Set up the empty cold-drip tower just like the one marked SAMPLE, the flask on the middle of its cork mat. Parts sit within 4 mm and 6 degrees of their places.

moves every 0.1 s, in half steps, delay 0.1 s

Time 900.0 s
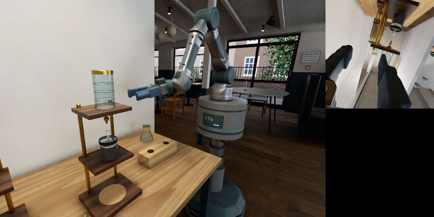C515 R475527399426514434567500426066e558437476

R505556594
R504558593
R506558591
R506556591
R506556591
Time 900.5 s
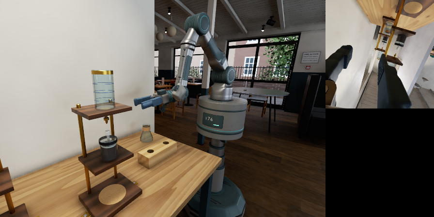C515 R476543423426514434566500425066e547442481

R504556593
R506556591
R507554593
R507554593
R506554591
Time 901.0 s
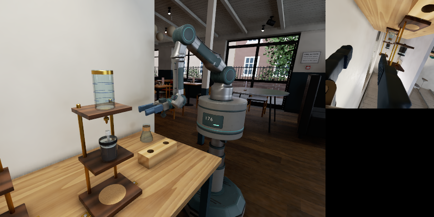C515 R477558448426514434566500425066e530453491

R506554589
R506548581
R506542571
R505532555
R504522541
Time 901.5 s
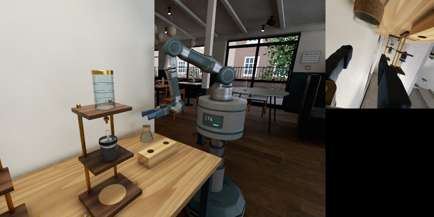C515 R478572470426514434566500425066e516468509

R503510522
hold
hold
hold
hold
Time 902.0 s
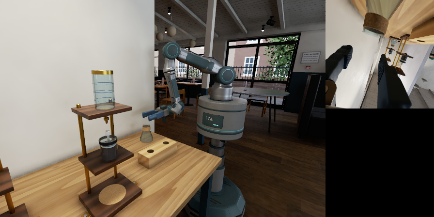C515 R478574474426514434566500425066e514472515

hold
R503498498
hold
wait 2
R500518500
R497542500
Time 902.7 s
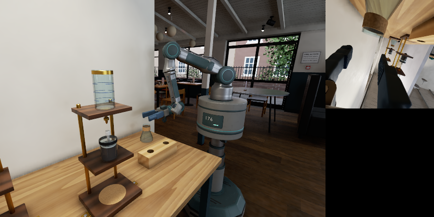C515 R478574473426514434566500425066e514472514

R493562497
R492564496
R495554496
R497540500500500500490
R497526502
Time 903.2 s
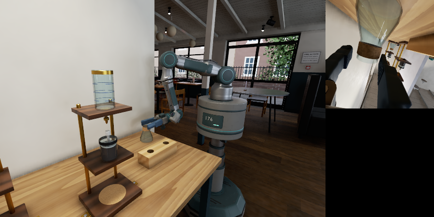C515 R476589472426514434566500425066e509487513

R496514505
R498504504
hold
hold
R503498500500500500460
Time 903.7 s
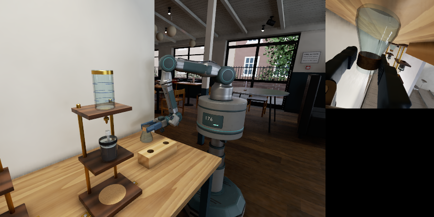C515 R475593473426514434566500425056e508491514

R503498500500500500460
R503498500500500500490
R502498499500500500490
R503496500500500500490
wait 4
R502482499
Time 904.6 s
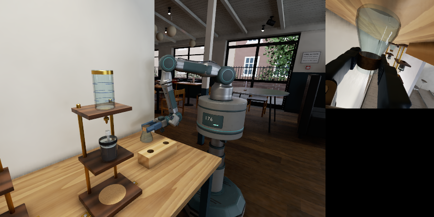C515 R475593473426514434566500425048e508491514

R502468499
R503466493
R501470484
R497470468
R494466450
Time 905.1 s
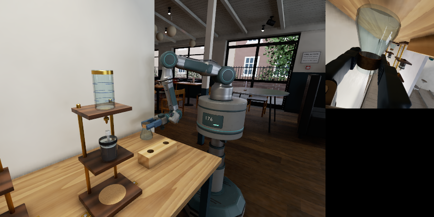C515 R475587471426514434566500425048e510485512

R492462430
R492458415
R492456408
R494456404
R494458404
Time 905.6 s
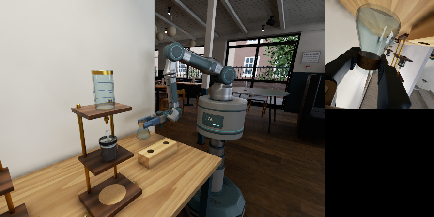C515 R472578452426514434566500425048e518474494

R495460403
R497464402
R497468399
R500472400
R504476397
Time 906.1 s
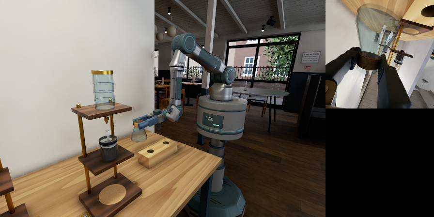C515 R470569426426514434566500425048e530466477

R508484397
R511492397
R517504400
R524518405
R532538421
